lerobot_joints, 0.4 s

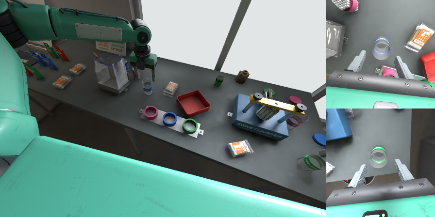R joints 94 100 -92 126 -89 92 -146, 362 -502 117, 0 0 -100, -14 -99 0, 70. L joints 109 42 -115 102 101 -76 56, 587 219 112, -1 1 -100, 0 -100 -1, 72. Torso joints 577. Base. Camera 124 16 538, 57 14 -81, 24 -97 0
{"right_j1.pos": 94.3, "right_j2.pos": 100.3, "right_j3.pos": -92.2, "right_j4.pos": 126.5, "right_j5.pos": -89.3, "right_j6.pos": 92.1, "right_j7.pos": -145.8, "right_grip.pos": 64, "left_j1.pos": 108.8, "left_j2.pos": 42.0, "left_j3.pos": -114.7, "left_j4.pos": 102.0, "left_j5.pos": 101.5, "left_j6.pos": -76.1, "left_j7.pos": 55.7, "left_grip.pos": 65, "t1.pos": 577.3, "forward.pos": 0.0, "left.pos": 0.0, "turn_left.pos": 0.0}

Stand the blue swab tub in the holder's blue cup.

{"right_j1.pos": 92.3, "right_j2.pos": 99.4, "right_j3.pos": -93.9, "right_j4.pos": 126.4, "right_j5.pos": -91.2, "right_j6.pos": 88.8, "right_j7.pos": -145.0, "right_grip.pos": 64, "left_j1.pos": 108.8, "left_j2.pos": 41.9, "left_j3.pos": -114.7, "left_j4.pos": 102.0, "left_j5.pos": 101.5, "left_j6.pos": -76.1, "left_j7.pos": 55.7, "left_grip.pos": 65, "t1.pos": 577.2, "forward.pos": 0.0, "left.pos": 0.0, "turn_left.pos": 0.0}
